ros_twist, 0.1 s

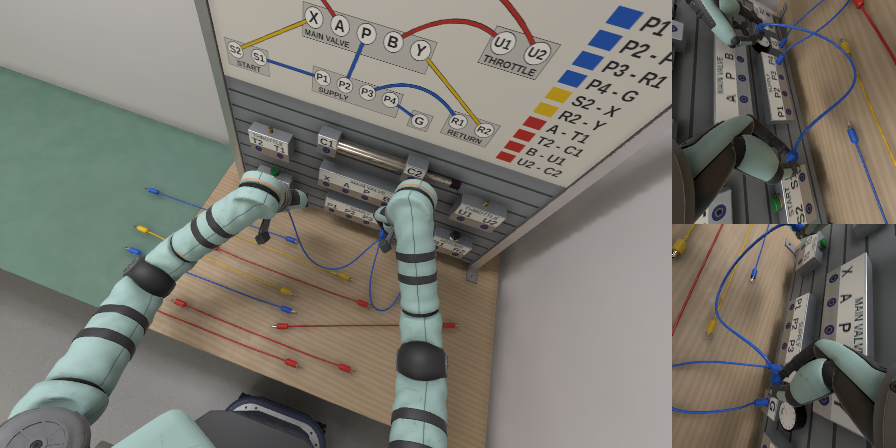R 649 -125 164, -2 -45 -89, 61 71 -36, 1, tips 12 30 105, 13 51 106, 6 38 53. L 632 134 164, 27 42 -87, -64 75 16, 3, tips 13 -28 104, 13 -50 106, 6 -38 52. Base. Camera 256 -41 809, 50 7 -86, 31 -94 11

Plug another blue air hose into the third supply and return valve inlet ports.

right_twist: {linear: {x: 0.006, y: -0.141, z: 0.037}, angular: {x: 0.28, y: -0.07, z: 0.60}}
right_gripper: {position: 0.000}
right_thumb: {thumb_x: 0.000, thumb_y: 0.000, thumb_z: 0.000}
right_index: {index_x: 0.000, index_y: 0.000, index_z: 0.000}
right_middle: {middle_x: 0.000, middle_y: 0.000, middle_z: 0.011}
left_twist: {linear: {x: 0.002, y: -0.235, z: 0.024}, angular: {x: -0.13, y: -0.09, z: -0.57}}
left_gripper: {position: 0.000}
left_thumb: {thumb_x: 0.000, thumb_y: 0.000, thumb_z: 0.000}
left_index: {index_x: 0.007, index_y: 0.010, index_z: 0.000}
left_middle: {middle_x: 0.000, middle_y: 0.000, middle_z: 0.000}
cmd_vel: {linear: {x: 0.000, y: 0.000}, angular: {z: 0.00}}
